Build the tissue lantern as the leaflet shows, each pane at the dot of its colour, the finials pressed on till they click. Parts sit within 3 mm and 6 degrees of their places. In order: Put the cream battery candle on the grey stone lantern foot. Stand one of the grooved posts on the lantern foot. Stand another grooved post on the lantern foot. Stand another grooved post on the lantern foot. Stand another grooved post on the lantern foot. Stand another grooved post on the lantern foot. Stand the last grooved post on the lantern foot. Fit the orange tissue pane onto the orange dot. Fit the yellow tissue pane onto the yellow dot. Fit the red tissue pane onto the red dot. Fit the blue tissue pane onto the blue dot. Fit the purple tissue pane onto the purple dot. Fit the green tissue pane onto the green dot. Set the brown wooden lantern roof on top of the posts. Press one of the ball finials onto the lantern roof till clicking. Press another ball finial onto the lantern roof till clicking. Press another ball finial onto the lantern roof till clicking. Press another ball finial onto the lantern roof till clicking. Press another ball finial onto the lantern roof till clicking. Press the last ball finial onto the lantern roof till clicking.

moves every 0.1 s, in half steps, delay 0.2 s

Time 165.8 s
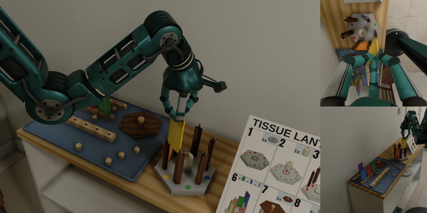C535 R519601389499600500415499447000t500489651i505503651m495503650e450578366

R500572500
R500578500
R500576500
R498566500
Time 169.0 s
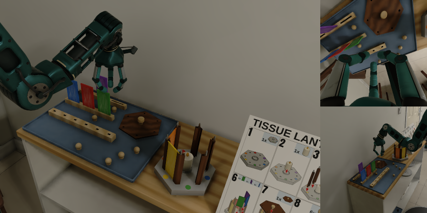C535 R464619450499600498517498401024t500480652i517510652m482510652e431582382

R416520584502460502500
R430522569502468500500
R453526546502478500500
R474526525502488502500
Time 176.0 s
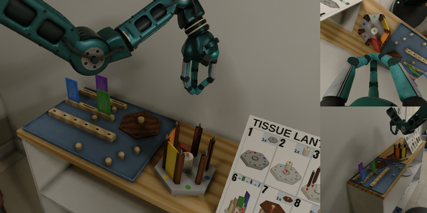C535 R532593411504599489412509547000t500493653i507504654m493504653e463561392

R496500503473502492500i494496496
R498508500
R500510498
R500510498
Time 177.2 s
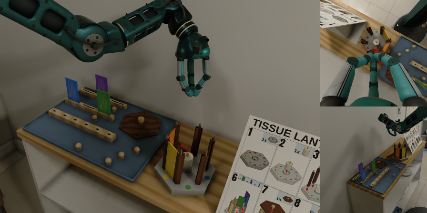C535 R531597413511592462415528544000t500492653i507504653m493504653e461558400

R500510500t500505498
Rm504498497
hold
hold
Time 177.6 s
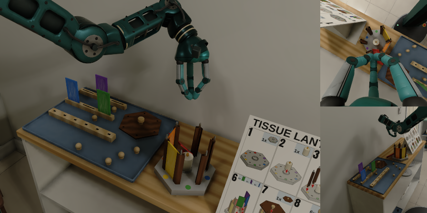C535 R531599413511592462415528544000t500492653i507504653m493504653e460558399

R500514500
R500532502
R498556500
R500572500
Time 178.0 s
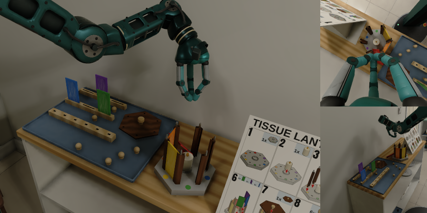C535 R531601413511592462415528544000t500492653i507504653m493504652e460558399

R500580500t500504498i495497497
R500574500
R500566500
R502552502502498498500
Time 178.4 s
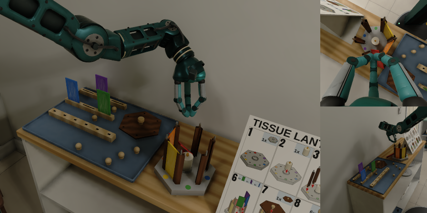C535 R531618412510592461415528544000t500492653i507504653m493504652e461557400

R500536502t500500499i499499498m501499499
R500524500t500493499i506504499m495503500
R500512500t500488499i511506499m491505500
Rt500489500i510506500m491505500
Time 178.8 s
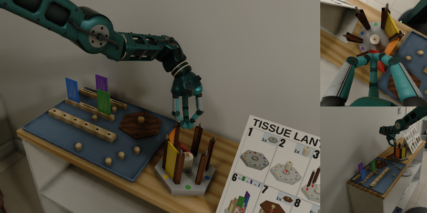C535 R531627413511592462415529543002t500491652i508504652m492504652e464552403

hold
Rt500498501
R498498500i501500500
R500492500t500501500i499500500
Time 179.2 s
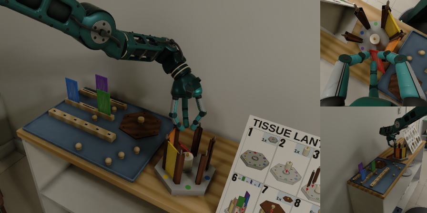C535 R531628413512592462415529544022t500480652i517510652m484509652e465551403

R500482500
R500460500
R500440498502504500500t500501500i499499500m501500500
R505440495518526500500
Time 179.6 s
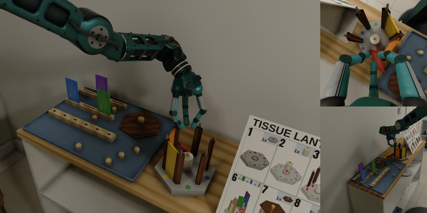C535 R531623413512592462415529544022t500481653i517510652m483510652e462556401

R509450491534552499500t500498500i502501500m498501500
R513468492543572498500
R513488492545584496500
R509500495541592495500
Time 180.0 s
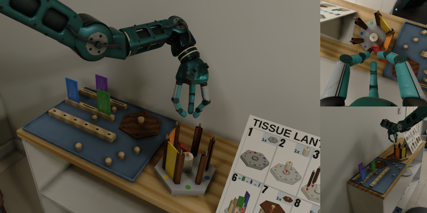C535 R532613412505597477430520568023t500480653i517510652m483510652e464556398

R504506499535596497500
R499508504527598498500
R495512507523600497500
R494512511519600496500
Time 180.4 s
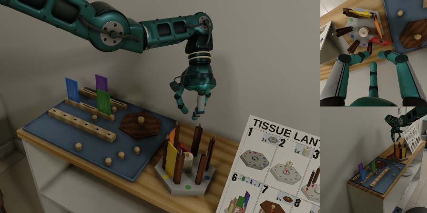C535 R534614412502600504491496600026t500479653i518511652m482511652e474548394

R494512513516600498500
R494510515512600500500
R492508517510602499500
R491502521508602501500
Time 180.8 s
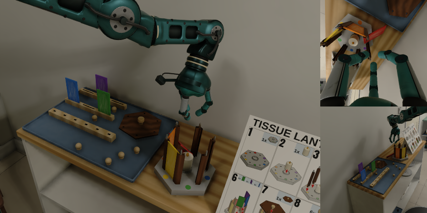C535 R533617416513598513568482571026t500479653i519511652m482511652e481537392

R489500523506602503500
R493494525504602503500
R493494525500602502500
R494492527498600500500
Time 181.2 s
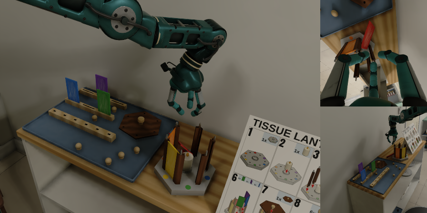C535 R531617420518598505597481513026t500479653i519511652m482511652e481539391

R492490529497600496500
R490490529494600487500
R488490531491600481500
R486490530490596470500
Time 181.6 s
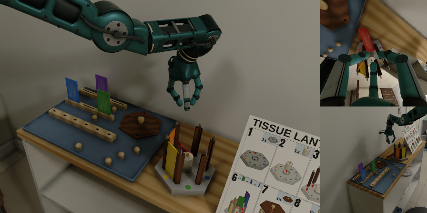C535 R530615426518598488580478444026t500479653i519511652m482511652e476547391

R482490530489592458500
R476492527494582443500
R471496524495572431500
R463500519498554421500
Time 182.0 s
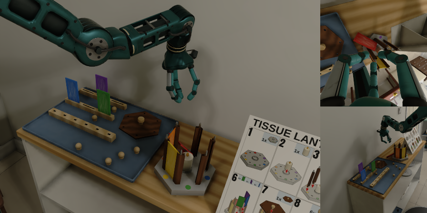C535 R527612432527590466517461410026t500479653i519511652m482511652e465558395

R460502515498534413500
R463504505497512421500
R468506500495496435500
R476508497494490453500
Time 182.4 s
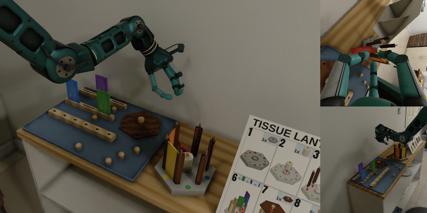C535 R520612435558565451463468413026t500479653i519511652m482511652e443572396

R484506498496490469500
R494502499496494485500
hold
hold
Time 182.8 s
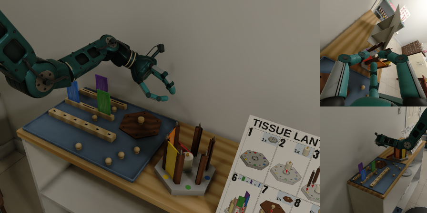C535 R516612435577544454460478411026t500479653i519511652m482511652e431579390

hold
hold
R500508498e500508500
R500520500e500520500
R500532500e500532500
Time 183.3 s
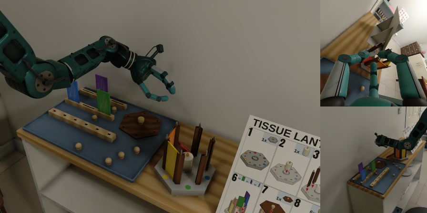C535 R516612435578542454460477411026t500479653i519511652m482511652e431579389

R500542500e500540500
R500552500e500542500
R500550500e500542500
R500544500500500498500e500542500
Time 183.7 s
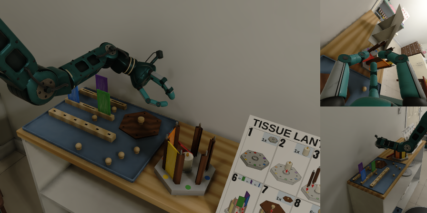C535 R516619435578543454460477411026t500479653i519511652m482511652e431585389

R500540500e500542500
R498540500e500542500
R498540500e500542500
R500542500e500542500
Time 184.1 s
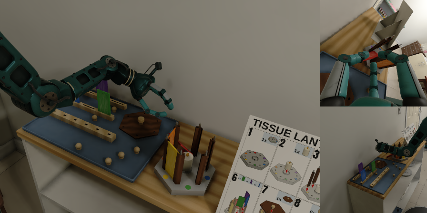C535 R516629435578542453459477411026t500479653i519511652m482511652e431594389

R500542500e500542500
R500542500e500542500
R500540500e500542500
R500542500e500542500
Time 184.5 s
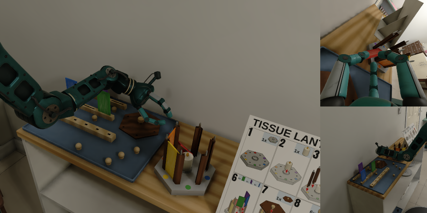C535 R516638435578542454459477411026t500479653i519511652m482511652e431604389

R500540500e500542500
R500532500e500542500
R500520500e500532500
hold
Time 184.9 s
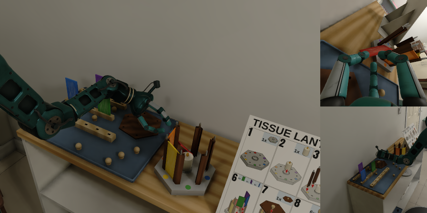C535 R516648435578542454459477411026t500479653i519511652m482511652e431615389

hold
hold
hold
R509506495
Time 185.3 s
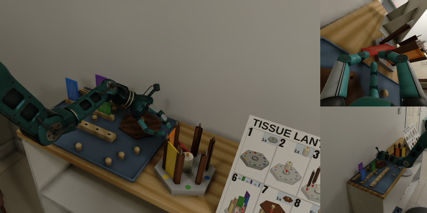C535 R516650435578542454459477411026t500479653i519511652m482511652e431617389

R516510488502500502500
R522512485
R522512485t500503500i498499500m502499500
R520512487t500505500i496498500m504498500
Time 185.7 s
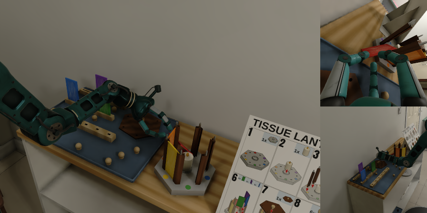C535 R518651434578543454459477411026t500479653i519511652m482511652e431617389

R515510490t500505500
R511506495t500505500i496497500m504498500
R506502497t500505500i496497500m504498500
Rt500505500i496497500m504498500
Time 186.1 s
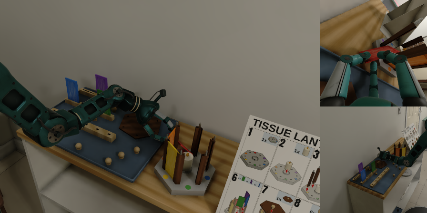C535 R523653431577543454460478411018t500484653i515509653m485509652e433616388

Rt500505500i495497500m504498500
Rt500505500i495497500m504498500
Rt500505500i495497500m504497500
Rt500500499i495497500m500500499
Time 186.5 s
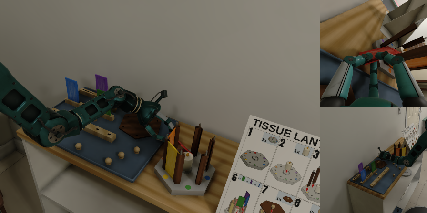C535 R523654430578543454460478411009t500489653i511507653m488507653e433616388

Rt500502499i498499499m503499499
Rt500514492i483490488m519489488
Rt500527483i470483473m533481474
Rt500533474i462478459m540477459
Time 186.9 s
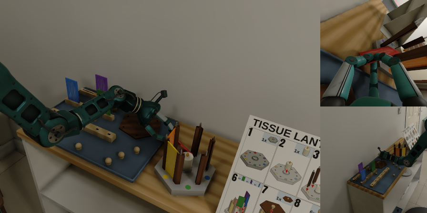C535 R523654430578543454460478411005t500490653i507504653m488507653e433616388

Ri464479461m539477460
Rt500531476
R500496500m539478461
R500490502i464479462
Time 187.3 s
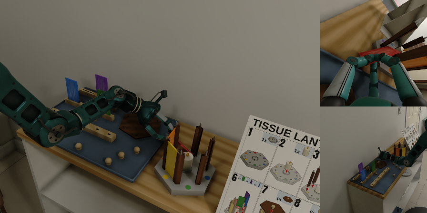C535 R523654430578543454460478411000t500495651i505503651m490506652e433617388

R497480506
R497474510
R496470518
R493466523
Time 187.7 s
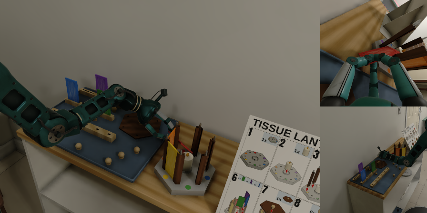C535 R523651431578543454460478411000t500495651i505503651m490506652e433616388

R490466529
R487466535502502502500
R475458537514506514500
R458450539529510528500
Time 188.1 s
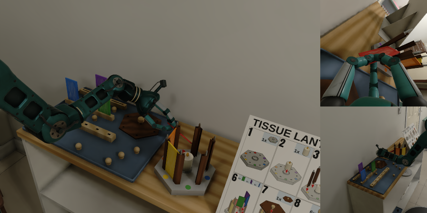C535 R521644437577543454460478411000t500495651i505503651m490506652e434614393

R444440541537506541500
R436434544538500549500
R430430543536488551500
R426434541532478551500
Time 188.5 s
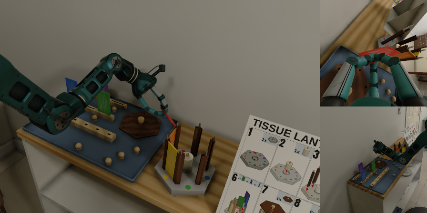C535 R511633446563569463460488409000t500495651i505503651m490506652e436611398

R422438538526464548500
R420442538522454545500
R417444533521444539500
R417446533520438533500
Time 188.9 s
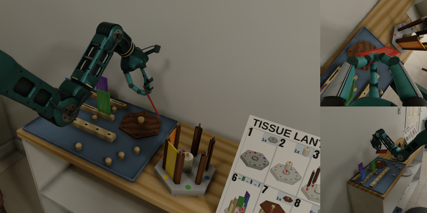C535 R493620455538592491483497401000t500495651i505503651m490506652e441607401

R415450533522432529500
R415452535525428528500
R415456533527430528500
R417458531530432532500
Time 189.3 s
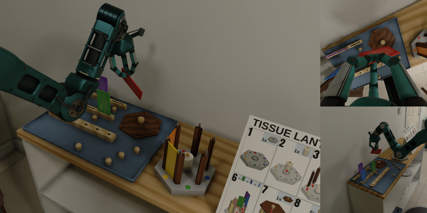C535 R477610463517597515523511403000t500495651i505503651m490506652e445605402

R422468528533440543500
R428478527531450555500
R441500520523466568500
R456522514514482577500
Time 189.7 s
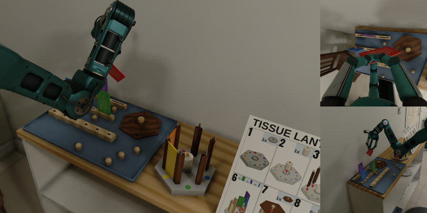C535 R458601470482591536560540430000t500495651i505503651m490506652e449602401

R475544503499498581500
R491562491486508575500
R498578488485510552500
R499586492490508531500
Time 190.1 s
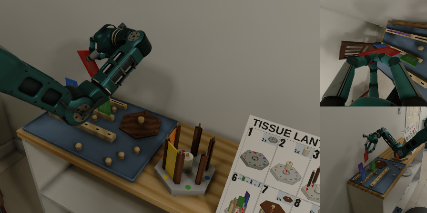C535 R446604473434564539538574444000t500495651i505503651m490506652e450605397

R501580496
R500572498
R500558500
R500548500498500500500
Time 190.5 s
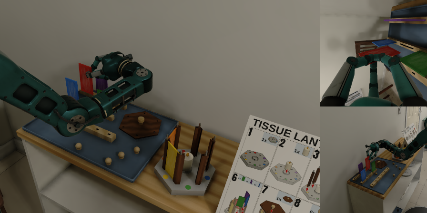C535 R446622471420547538514576437000t500495651i505503651m490506652e447609392

R500534500
R500524500
R500514500
R500506500
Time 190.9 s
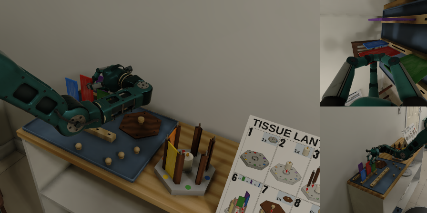C535 R446631471420547538514576436000t500495651i505503651m490506652e448609392

hold
hold
R500500500
hold
hold
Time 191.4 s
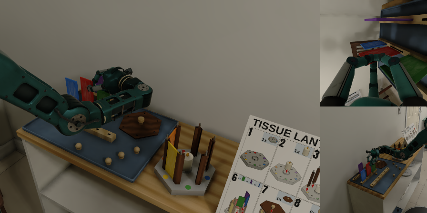C535 R446633471420547538514576436000t500495651i505503651m490506652e448609392

hold
R500500500
R500504500502500498500
R500506500
R500508500500500498500
R500508500
R500506500
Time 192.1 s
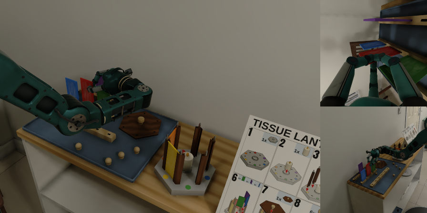C535 R446634471421548538515576437000t500495651i505503651m490506652e448609392

R500506500
R500506500
R500506498
hold
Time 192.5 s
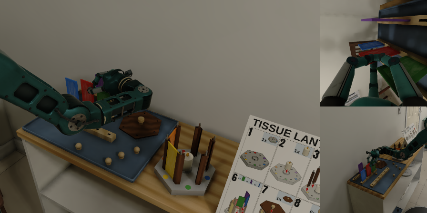C535 R446635471421548538515576437000t500495651i505503651m490506652e448608393

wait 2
R498502500
R498500500
hold
R498500500
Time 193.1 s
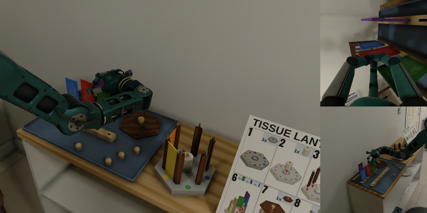C535 R446635471421548538515576437000t500495651i505503651m490506652e448609392

R498502500
hold
R500502500
R500502500
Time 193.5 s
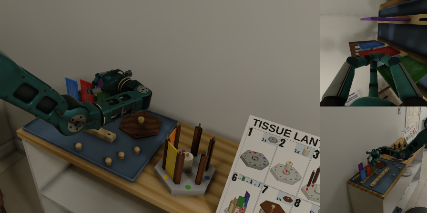C535 R446636471421548538515576437000t500495651i505503651m490506652e448609392

R500502500
hold
hold
R500504500
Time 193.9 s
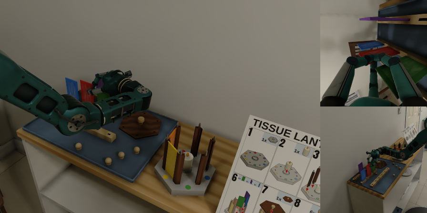C535 R446636471421548538515576437000t500495651i505503651m490506652e448609392

R500510500
R500514500
R500514500t500530477i465480463m538478462
R500510500t500521484i473485475m530483474
R500508500t500502496i493496493m511494492
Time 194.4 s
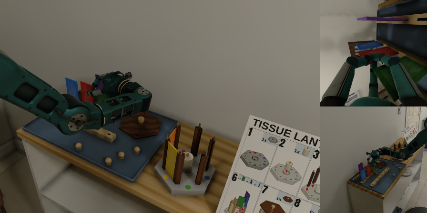C535 R446638471421548538515576437000t500495651i505503651m490506652e448608393

Rt500488501i509505501m495503500
Rt500487502i511506502m493504501
R500500500t500488503i512507503m492504501
hold
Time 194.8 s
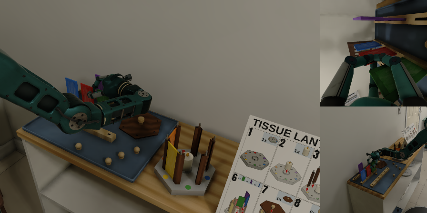C535 R446640471421548538515576437002t500492650i507504650m489506651e449608393

Rt500498500i503502500m498501500
R500496500
R500484500t500501500m501499500e500484500
R500466500i499500500e500466500
